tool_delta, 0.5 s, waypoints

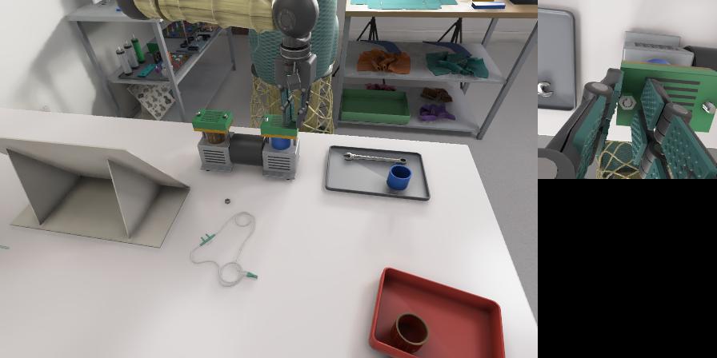R 42 426 642, 0 100 -1, -92 0 39, 20. Base. Camera 603, -4 71 71, 100 5 0

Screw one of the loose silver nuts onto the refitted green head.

R500500501500499463500 B500500500
